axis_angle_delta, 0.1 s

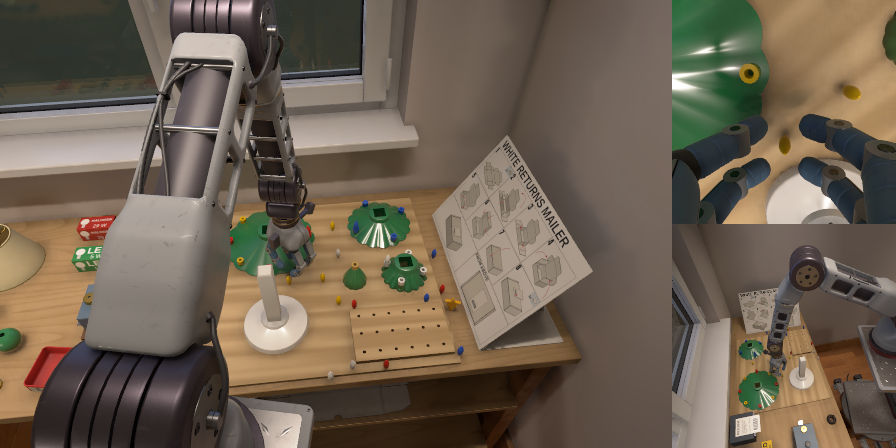R 712 3 75, 0 0 -100, -47 -88 0, 22, tips 18 -19 147, 18 19 146, -18 19 147, -18 -19 147. Base. Camera 68 -199 908, 68 10 -73, 12 -99 -2

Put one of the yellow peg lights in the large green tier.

position: -0.1 0.0 -2.0; rotation: 0.13 0.57 -0.81 0.1; gripper: 2.0; thumb: 0.0 0.2 0.0; index: 0.0 0.0 0.0; middle: 0.0 -0.2 0.0; ring: 0.0 0.2 0.0
base: 0.0 0.0 0.0
